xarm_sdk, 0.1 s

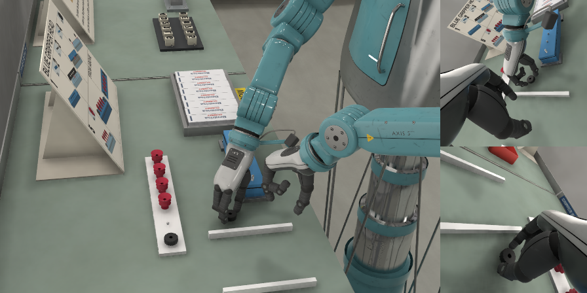R 425 129 18, 0 0 -100, 71 71 0, 17, tips 15 25 125, 16 70 125, 6 43 74. L 357 252 133, 0 0 -100, -67 74 0, 26, tips 15 -18 124, 15 -76 125, 6 -44 74. Base. Camera 645 1084 805, -17 -82 -54, -98 18 3
right.set_servo_cartesian([425.4, 128.8, 17.8, -179.8, -0.1, 135.0])
right.set_gripper_position(150)
right.move_thumb(15.3, 24.7, 124.6)
right.move_index(15.5, 69.8, 125.4)
right.move_middle(6.1, 43.4, 74.4)
left.set_servo_cartesian([356.6, 251.6, 132.9, 179.8, 0.1, -137.9])
left.set_gripper_position(233)
left.move_thumb(14.9, -18.5, 124.5)
left.move_index(15.2, -76.0, 125.3)
left.move_middle(5.8, -43.7, 73.9)
base.move(0.0, 0.0, 0.0)

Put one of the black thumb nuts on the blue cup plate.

right.set_servo_cartesian([425.8, 128.4, 15.2, -179.7, -0.1, 135.2])
right.set_gripper_position(95)
right.move_thumb(15.3, 29.7, 124.6)
right.move_index(15.5, 64.8, 125.4)
right.move_middle(6.1, 43.4, 74.5)
left.set_servo_cartesian([356.5, 251.5, 132.6, 179.8, 0.0, -137.9])
left.set_gripper_position(230)
left.move_thumb(14.8, -18.6, 124.4)
left.move_index(15.2, -75.5, 125.2)
left.move_middle(5.7, -43.8, 74.2)
